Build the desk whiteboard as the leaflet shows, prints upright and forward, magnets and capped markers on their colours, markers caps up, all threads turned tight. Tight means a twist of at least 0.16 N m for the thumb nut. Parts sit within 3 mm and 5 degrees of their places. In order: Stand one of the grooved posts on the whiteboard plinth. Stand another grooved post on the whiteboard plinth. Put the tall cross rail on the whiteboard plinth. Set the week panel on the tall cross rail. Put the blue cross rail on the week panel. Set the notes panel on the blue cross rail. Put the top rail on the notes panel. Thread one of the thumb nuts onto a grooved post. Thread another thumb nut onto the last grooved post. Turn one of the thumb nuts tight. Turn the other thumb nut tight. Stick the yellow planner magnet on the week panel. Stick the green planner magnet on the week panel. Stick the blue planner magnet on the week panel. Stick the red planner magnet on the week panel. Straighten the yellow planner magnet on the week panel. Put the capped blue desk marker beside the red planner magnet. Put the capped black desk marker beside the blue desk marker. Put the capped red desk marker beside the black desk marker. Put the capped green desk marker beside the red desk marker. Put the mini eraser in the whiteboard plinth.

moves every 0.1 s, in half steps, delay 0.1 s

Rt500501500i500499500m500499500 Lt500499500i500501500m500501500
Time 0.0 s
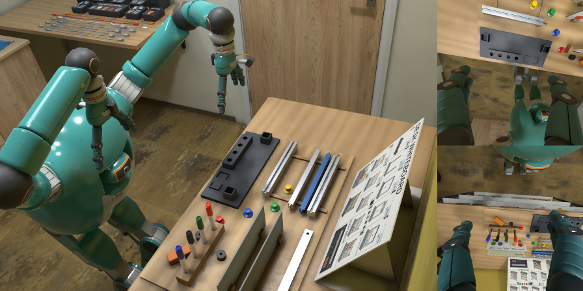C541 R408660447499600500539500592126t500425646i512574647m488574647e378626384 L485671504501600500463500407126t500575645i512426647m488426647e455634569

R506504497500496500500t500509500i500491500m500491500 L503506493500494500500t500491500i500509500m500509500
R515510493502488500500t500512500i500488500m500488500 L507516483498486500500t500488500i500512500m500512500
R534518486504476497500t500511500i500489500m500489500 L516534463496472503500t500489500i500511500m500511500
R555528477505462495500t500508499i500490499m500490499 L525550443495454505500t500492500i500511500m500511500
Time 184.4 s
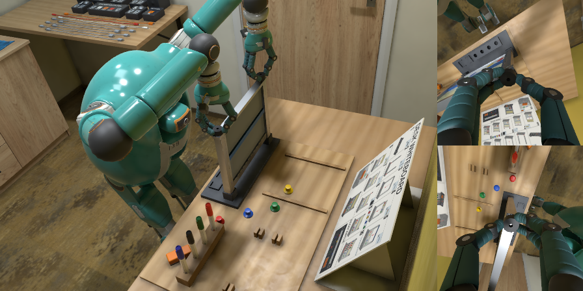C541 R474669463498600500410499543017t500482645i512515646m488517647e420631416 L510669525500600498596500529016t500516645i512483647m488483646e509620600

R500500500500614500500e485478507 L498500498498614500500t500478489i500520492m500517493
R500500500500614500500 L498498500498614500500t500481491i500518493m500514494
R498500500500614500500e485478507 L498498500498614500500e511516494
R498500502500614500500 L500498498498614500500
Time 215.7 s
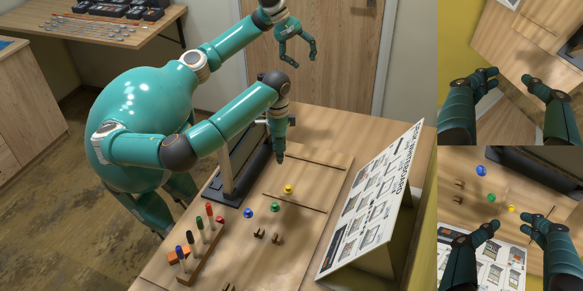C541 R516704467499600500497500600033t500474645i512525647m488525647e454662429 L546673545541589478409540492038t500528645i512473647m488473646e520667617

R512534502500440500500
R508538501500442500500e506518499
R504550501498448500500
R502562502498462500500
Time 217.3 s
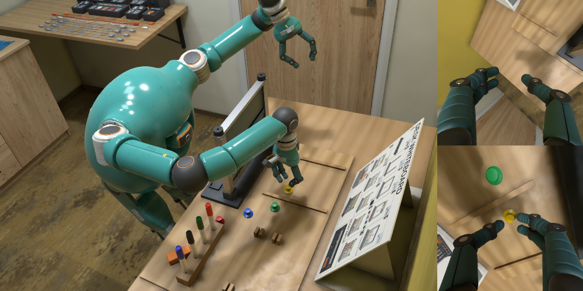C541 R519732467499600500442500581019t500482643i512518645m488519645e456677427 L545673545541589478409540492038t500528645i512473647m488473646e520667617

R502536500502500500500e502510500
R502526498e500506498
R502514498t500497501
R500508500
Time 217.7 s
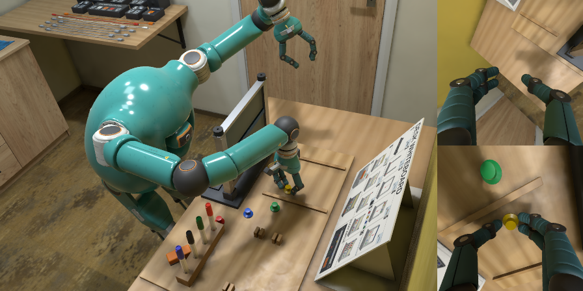C541 R520738467499600501442499581027t500477646i512521647m488522647e456679427 L546673545541589478409540492038t500528645i512473647m488473646e520667617

hold
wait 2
Rt500506500i500494500m500495500
hold
Rt500506500m500495500
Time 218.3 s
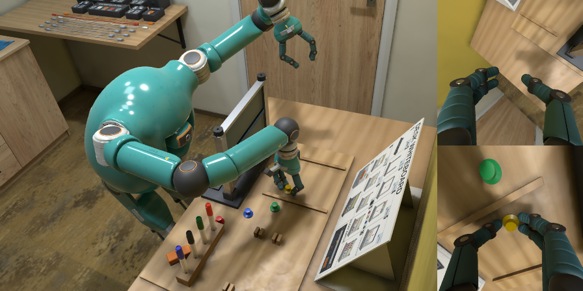C541 R520738467499600501442499581021t500481646i512518647m488519647e456679427 L546673545541589478409540492038t500528645i512473647m488473646e520667617

Rt500501500i500499500m500495500
Rt500504498i500497498m500498499
Rt500507497i500494498m500496498
Ri500495498m500497498
Ri500495499m500496499
Rt500504499
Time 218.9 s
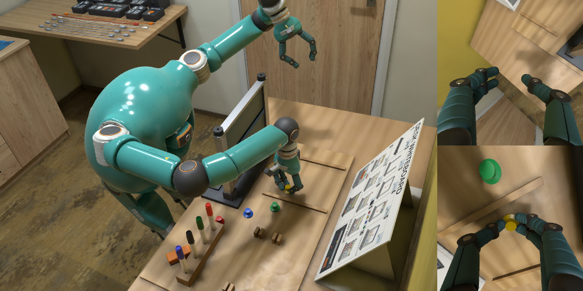C541 R520738467499600501442499581013t500485644i512515646m488516646e456679427 L545673545541589478409540492038t500528645i512473647m488473646e520667617

Rt500505499i500495499m500496499
Rt500506498
R500496498t500507498i500494498m500495498
R500482498t500508497i500493498m500494498
R500456500
R500428500498502498500t500507497i500494498m500493498
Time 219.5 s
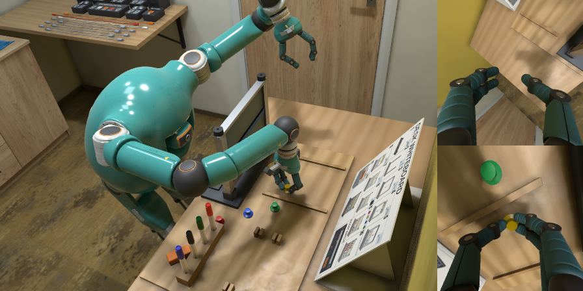C541 R520737467499600501442499581008t500488644i512512646m488514645e456679427 L546673545541589478409540492038t500528645i512473647m488473646e520667617

R498410502497506494500
R497398507494510489500
R495396509493510485500e485434505
R493396509491512483500e481434505
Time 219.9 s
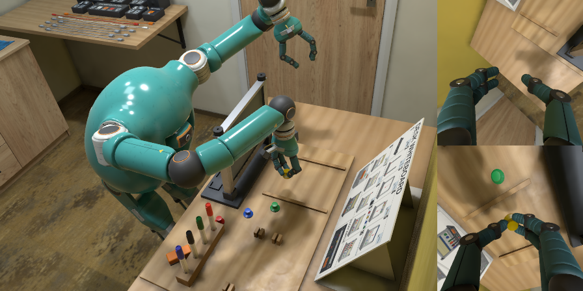C541 R519715467506600497446505584007t500489644i512511645m488514646e454665428 L546673545541589478409540492038t500528645i512473647m488473646e520667617

R489398510491514481500
R484398513493516479500
R480400511492516477500
R478408514492514477500
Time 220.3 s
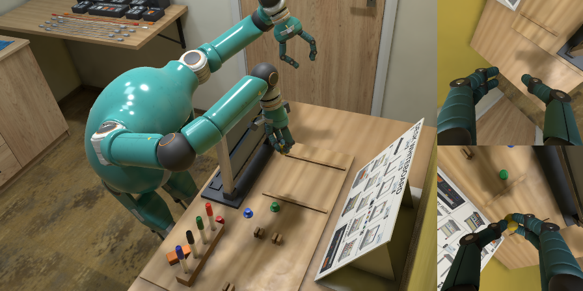C541 R517692470520597489458518589007t500489644i512511645m488514646e449653429 L546673545541589478409540492038t500528645i512473647m488473646e520667617

R480426511493512483500e477452508
R487450508496508488500
R493472505497506494500
hold
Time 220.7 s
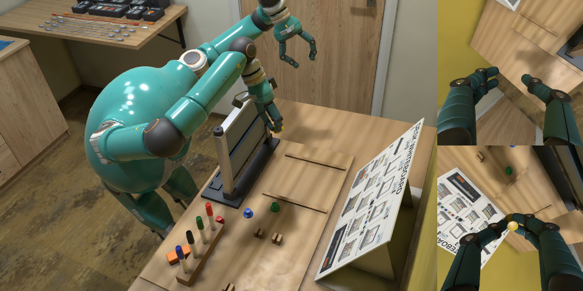C541 R513678472531594483468527591007t500489644i512511645m488514646e446645430 L545672545541589478409540492038t500528645i512473647m488473646e520667617

R500498500500500500500
hold
hold
R500494500e506508499 L500492500
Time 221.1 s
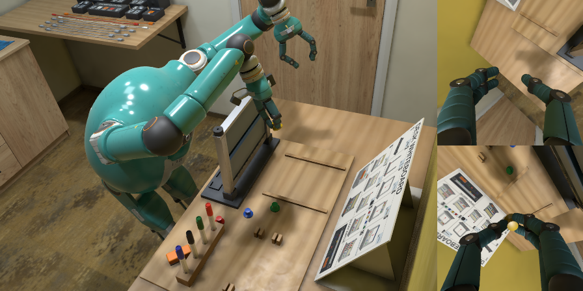C541 R513677472531594482468527591007t500489644i512511645m488514646e446645430 L546673545541589478409540492038t500528645i512473647m488473646e520667617

R498476500500500498500e516514499 L498476500500500498500e507492491
R498458502e519506505 L496458501e504478489
R498448502500500498500e518496511 L496448503500500498500e501464492
R498448500e512490514 L498448502e497458494
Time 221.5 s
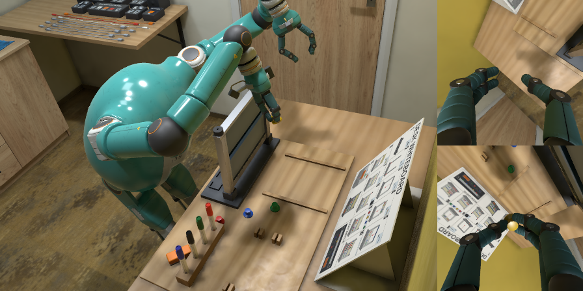C541 R513668472532593482468528591007t500489644i512511645m488514646e449646432 L545664546542588478409541492038t500528645i512473647m488473646e521662615

R500458500e506484513 L500458500e494460499
R502472498e506490511 L502470498e494466501
R504486497500500502500e504496510 L504486497500500502500e489470508
R504506497e505508505 L506504497
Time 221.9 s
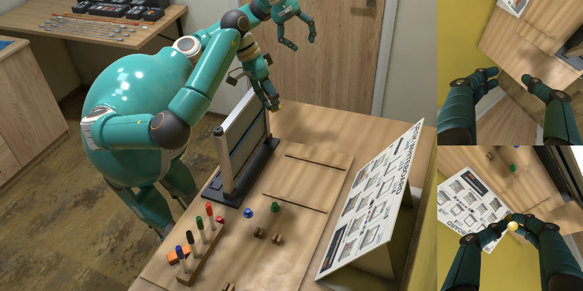C541 R513661472532593482468528591007t500489644i512511645m488514646e450644434 L545656545541588478409541492038t500528645i512473647m488473646e519654615

R504510499e504512501 L504508499500500502500
L502506500
R500494500
hold
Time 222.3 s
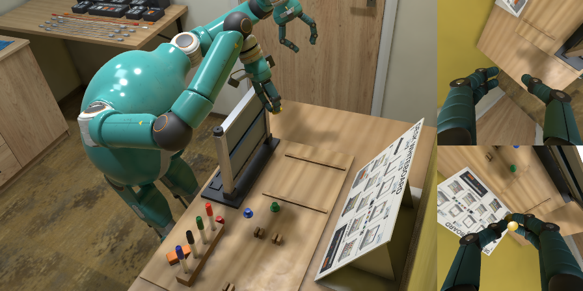C541 R513662472531593483468528591007t500489644i512511645m488514646e451645434 L546658545541589478409540492038t500528645i512473647m488473646e518654616

B498500500
B489500500
B475501500
B460501499
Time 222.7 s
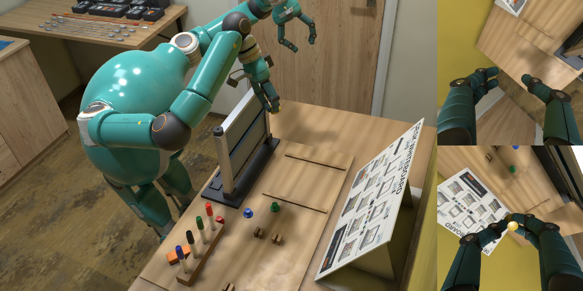C541 R510663473531594483468527591007t500489644i512511645m488514646e446645437 L543658547540589478408539492038t500528645i512473647m488473646e514654618

B450502499
B444502499
B445502499
B453501499
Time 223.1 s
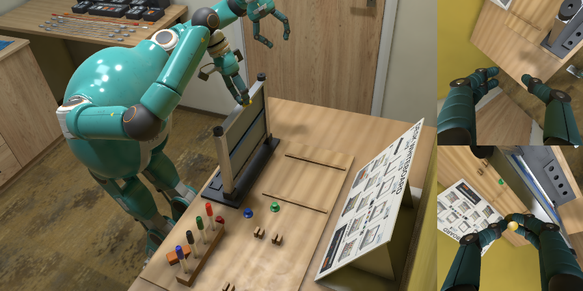C541 R488662487531593482468528591007t500489644i512511645m488514646e426645449 L521657560541589478409540493038t500528645i512473647m488473646e494653630

B464501499
B478501500
hold
hold
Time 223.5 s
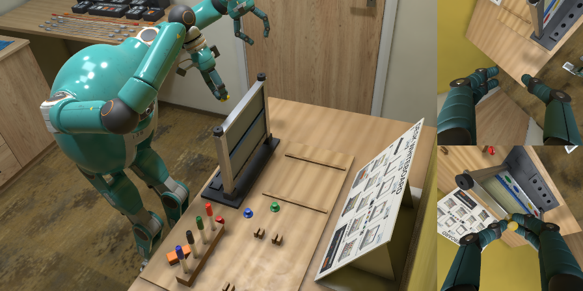C541 R478662493532593482469528591007t500489644i512511645m488514646e417645455 L511657566541588478409540492038t500528645i512473647m488473646e485653636

hold
hold
hold
hold
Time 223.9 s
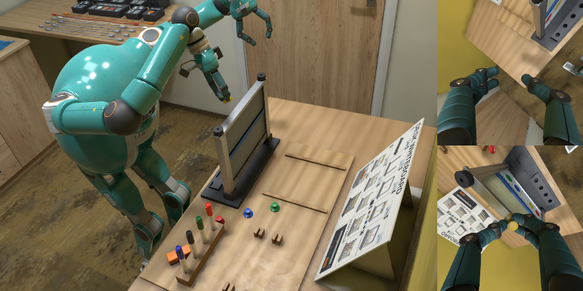C541 R480662492531593482469528591007t500489644i512511645m488514646e417645454 L512657565541589478409540493038t500528645i512473647m488473646e486653636

hold
hold
Ri500496499m500493498
hold
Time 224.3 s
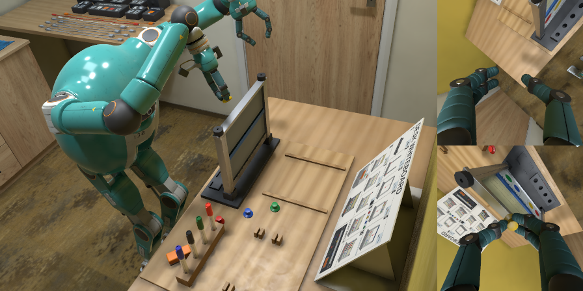C541 R480662492531593482468528591007t500489644i512511645m488514646e417645454 L513658565541589478409540493038t500528645i512473647m488473646e486653636

R498502502500502498500 L499500496t500506500i500494499m500494500
R495508507498506490500e490494489 L497500482502504502500e503488483
R490518516497510480500e479484481 L494498461507508505500i500495500e511476468
R484536529495518466500e472478476 L489494431514514510500e516462437
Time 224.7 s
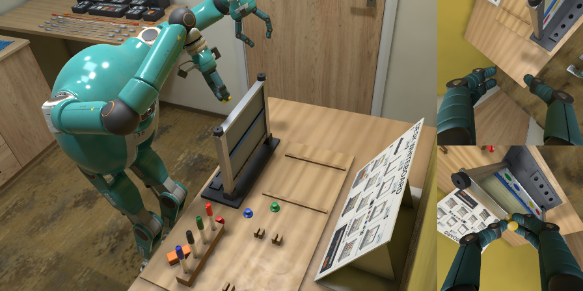C541 R479664494538590479475532592007t500489644i512511646m488513646e415644452 L512657561538590479408538496048t500533645i512468646m488468646e487651632

R486560539493524455500e479484483 L485494409518520513500e518452412
R491580544493524446500e502508498 L483496397519524515500e510446399
R498592549497524444500e523518519 L485498393519526517500e499444397
R500600553501524443500e542520544 L487500393519526517500e491446392
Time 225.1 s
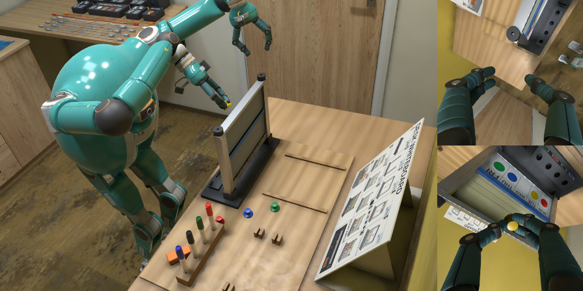C541 R478681502564569465507541591007t500489644i512511646m488513646e415644452 L508657539524596488405526518049t500534645i512467647m488467646e489640610

R503598554501522441500e554514572 L487496393517526518500e480446388
R505596554502518439500e560514598 L487498393515526518500e469452381
R506592550504514439500e561522616 L486510401513526518500e465464386
R504594536507510440500e554540621 L484538424513526518500e470486414
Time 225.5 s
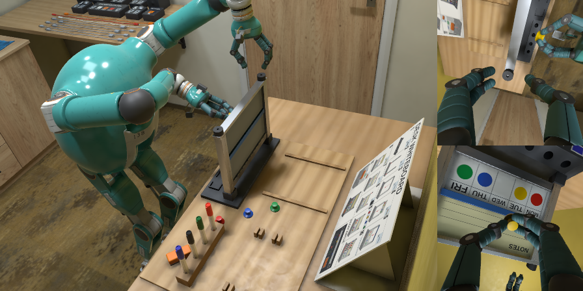C541 R479701513582534454536530588007t500489644i512511646m488513646e428648473 L504657516508600497409509539049t500534645i512467647m488467646e482629584

R507588517505508441500e543554615 L482556452508522515500
R516576497505506446500e528554597 L488560478503512508500
R522558486506504461500t500507498m500492497e514538575 L497556494500504502500
R522528486503502479500e505512544 L500538500
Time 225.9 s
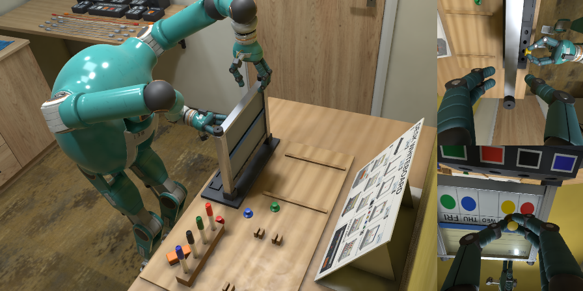C541 R483717514587501451548511587007t500489644i512511646m488513646e435659495 L501670509501600501413500549049t500534645i512467647m488467646e482633578

R516508489e501496516 L500524500
R509502492e500492500
Re500496500 L500502500
hold
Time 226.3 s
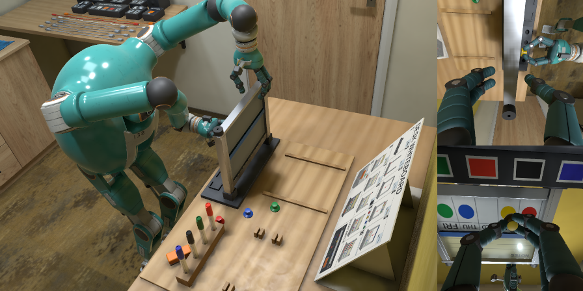C541 R485718512587499451549509587007t500489644i512511646m488513646e435658497 L501673509501600501413500549049t500534645i512467647m488467646e483634579

hold
hold
R500498490503494504500 L500500500500500502500t500499500i500502500m500501500
R501496482503488506500 L500500500498498502500t500495500i500505500m500504500
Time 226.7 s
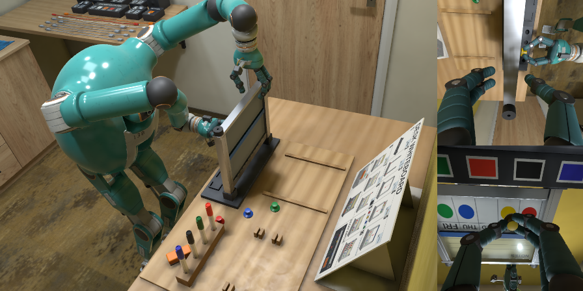C541 R485718512587500451548509587007t500489644i512511646m488513646e435658497 L501673509501600501413500549049t500534645i512467647m488467646e483634579

Li500505500
R499500496500498502500 L500500500t500495500i500505500m500504500
Lt500495500i500505500m500504500
Lt500495500i500505500m500504500
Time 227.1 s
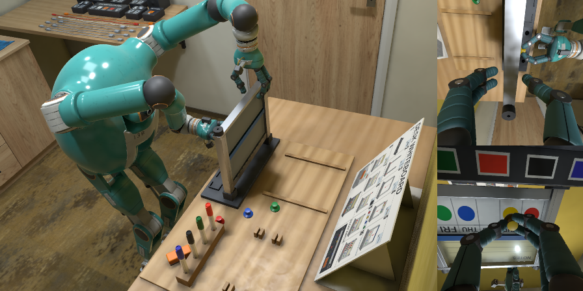C541 R485717510590502456544509589007t500489644i512511646m488513646e434655493 L501673509500600500413500549038t500528645i512473647m488471646e483634579

Lt500495500i500505500m500504500
Lt500495500i500505500m500504500
Lt500495500i500505500m500504500
Lt500495500i500505500m500504500
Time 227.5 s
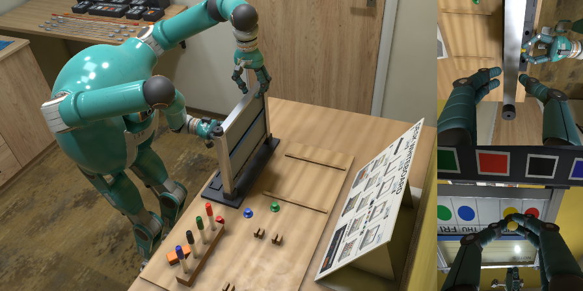C541 R485717510590502456544509589007t500489644i512511646m488513646e434655493 L501673509500600500413500549027t500522645i512479647m488476646e483634579

Lt500495500i500505500m500504500
Lt500495500i500505500m500504500
Lt500501500i500501500m500504501
Lm500504500
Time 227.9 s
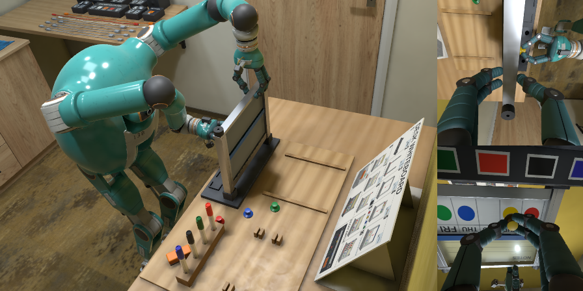C541 R485717510590502456544509589007t500489644i512511646m488513646e434655493 L501673509500600500413500549021t500519646i512481647m488480646e483634579

Lm500505500
Lm500506500
Lt500495499i500504499m500502500
Lt500491497i500507498m500504498
Lt500487496i500509497m500507497
Li500509497
Lt500485495i500512496m500511496
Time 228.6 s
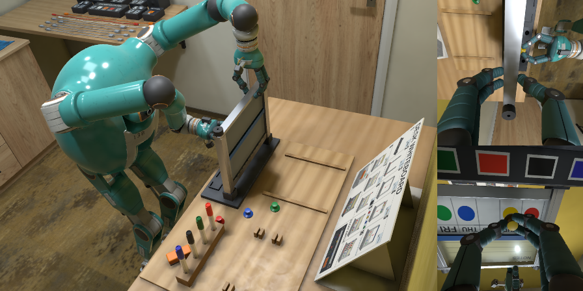C541 R485717510590502456544509589007t500489644i512511646m488513646e435655493 L501673509500600501413500549019t500519645i512483647m488483647e483634579

L500506500t500477489i500519492m500518492
L500512500t500470484i500525489m500524489
L500516500
L502516500
R502500500 L502518500i500525489
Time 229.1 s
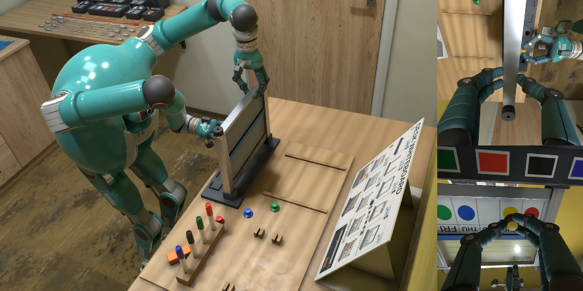C541 R485717510590502456544509589007t500489644i512511646m488513646e434655493 L501673509501600500413501549017t500518645i512483646m488483646e483635580

L502520500
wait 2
R541500477 L502520500
R573500460
R548502472
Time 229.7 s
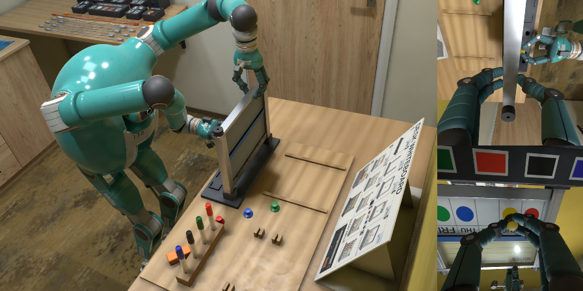C541 R491717507589502455544509589007t500489644i512511646m488513646e434655490 L501673509501600499413501549017t500518645i512483646m488483646e484635580

R507500493t500508497i500494498m500493498
R503498495
hold
R504498497 L500522500
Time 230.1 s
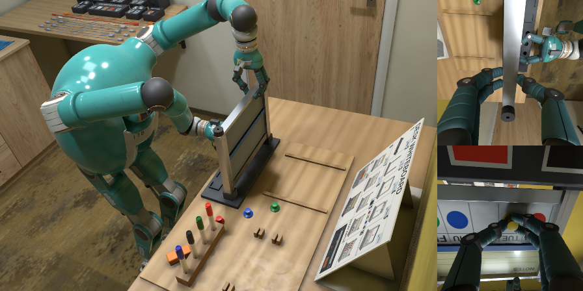C541 R493718506590502456544509589006t500489644i512510645m488513645e434655490 L501674509501600499413501548017t500517644i512483646m488483646e484635580

hold
hold
hold
R502500498e499492506
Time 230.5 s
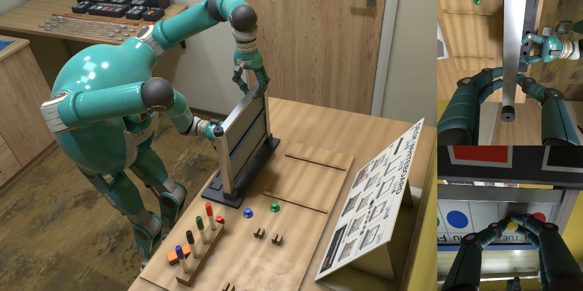C541 R493718506590502456544509589005t500489644i512509645m488514645e434655490 L501674509501600499413501548017t500517644i512483646m488483646e484635580

R500500500e499492508
Re500498500
R500500500
hold
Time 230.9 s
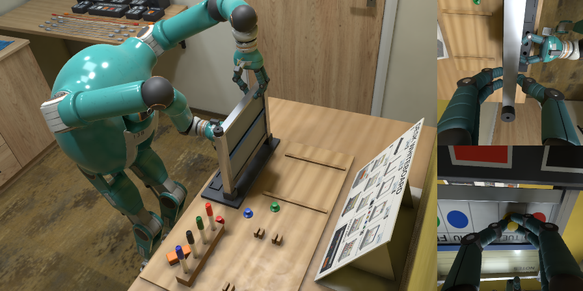C541 R492718506590502456544509589006t500489644i512509645m488514646e434654491 L501674509501600499413501548017t500517644i512483646m488483646e484635580

hold
hold
R500500500
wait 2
Rt500506497i500497499m500493498
Rt500502499i500499499m500498499
Rt500499500i500501500m500501500
Rt500498500i500502500m500502500
Rt500497500i500503500m500503500
Rt500496500i500504500m500504500
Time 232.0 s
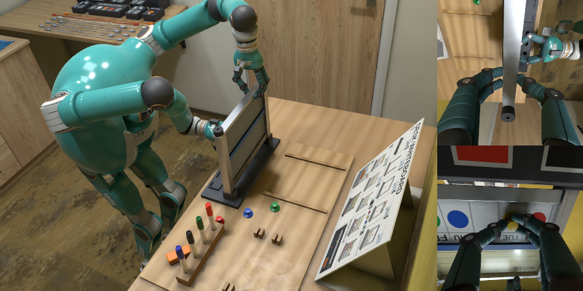C541 R492717506590502456544509589010t500487645i512512645m488516646e434654491 L501674509501600499413501548017t500517644i512483646m488483646e484635580

Rt500493500i500509500m500507500
Rt500493501i500510501m500504501
Ri500507501
Ri500502501
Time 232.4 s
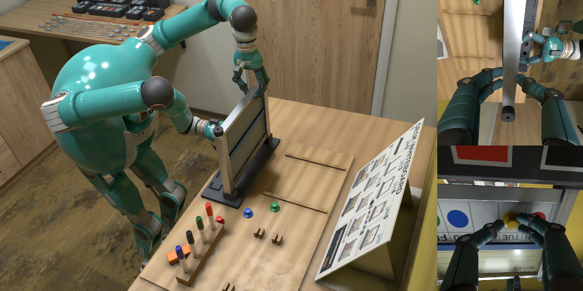C541 R492717506590502456544509589025t500480645i512521646m488521647e434654491 L501674509501600499413501548017t500517644i512483646m488483646e484635580

hold
Rt500499500
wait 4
R504502497
hold
hold
hold
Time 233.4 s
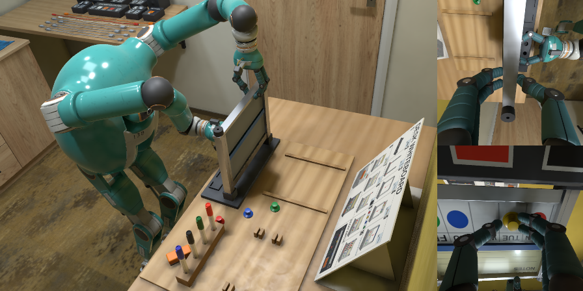C541 R492717506590502456544509589026t500478645i512521647m488521647e434654490 L501674509501600499413501548017t500517644i512483646m488483646e484635580

Rt500496500i500504500m500504500 Lt500485494i500513496m500512496
Lt500500499i500501500m500501500
Ri500504500 Lt500501500i500499500m500499500
Lt500502500i500497500m500497500
Rt500499500 L500500500t500504500i500495500m500496500
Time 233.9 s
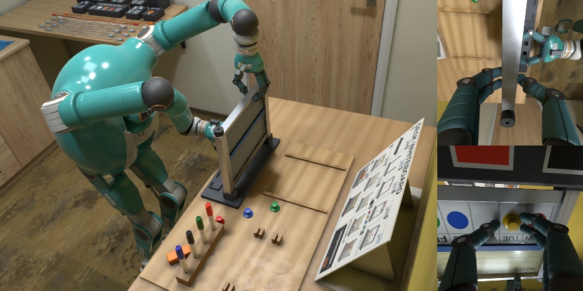C541 R493718506590503456544509589033t500474645i512525647m488525647e434654490 L501676509500600501413500549019t500519644i512482646m488482646e484636580

Lt500509500i500491500m500491500
Lt500510501i500489500m500490500
Lt500508501m500491500
Lt500505501
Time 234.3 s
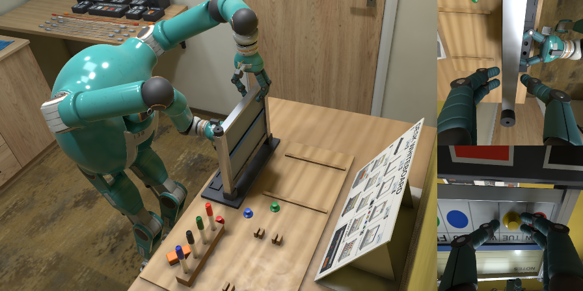C541 R493717506590502456544509589034t500474645i512525647m488525647e434654490 L501676509500600500413500549039t500529645i512472647m488472646e484636580

hold
hold
Lt500501500
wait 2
R493502505 L500494500
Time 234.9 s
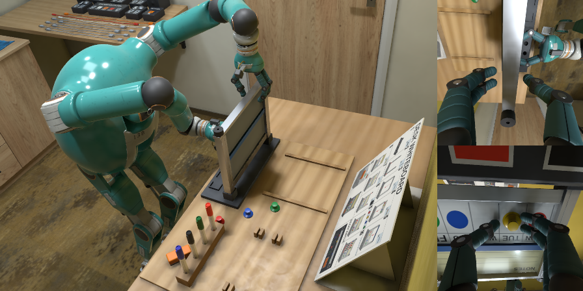C541 R493717506590502456544509589034t500474645i512525647m488525647e434654490 L501676509500600500413500549044t500531645i512470647m488470646e484636580

R484500511 L500480500
R472484515499496508500 L500456500
R464456516496492523500 L502430502499500496500
R466428514492490538500e462388478 L506428523494500489500
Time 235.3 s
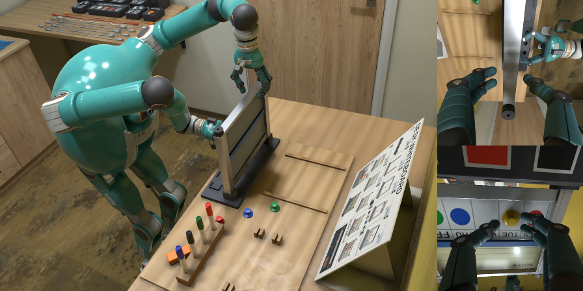C541 R488715508590507457542512590034t500474645i512525647m488525647e432647489 L501669509501600500413500549044t500531645i512470647m488470646e481632578

R475410508488488549500 L512446559488500478500
R483400507487486555500 L518470588486500476500
R487398504487486555500 L522486600489500480500
R486398498487486555500e402404447 L520494600491500483500
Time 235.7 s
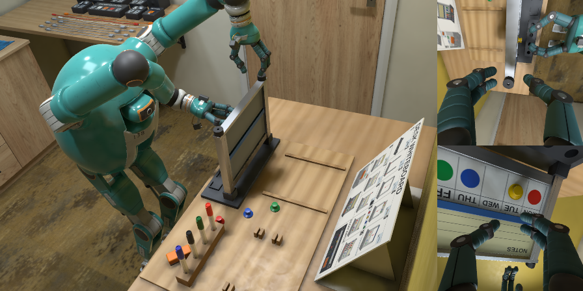C541 R483695510586537464525532591034t500474645i512525647m488525647e415618479 L505658524516598492414518548044t500531645i512470647m488470646e484628600

R485398492488486553500e418446432 L516496601492500485500e493506617
R483398482490486550500e436478427 L515498603492502485500e484510616
R483408468489488544500e453498435 L514500601493502485500e477516611
R480422453491490534500e457502444 L514504599493500485500
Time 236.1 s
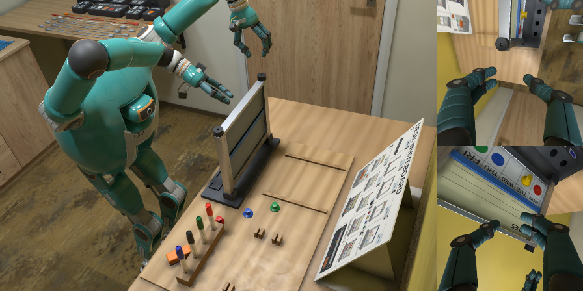C541 R479676509572562468503543590034t500474645i512525647m488525647e402610468 L508657543527595485417531547044t500531645i512470647m488470646e482630620

R478442437495492521500e451500447 L513510593492500485500
R478456439498496511500 L512512577492500487500
R485474458499498506500 L506510552494500491500
R494488477 L504508528497500494500
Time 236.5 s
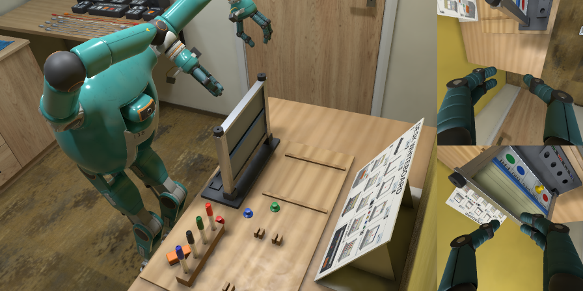C541 R473661497561573470489545589034t500474645i512525647m488525647e390611455 L512659565539590479422544544044t500531645i512470647m488470646e474636645

R500496490 L504502510
hold
hold
hold
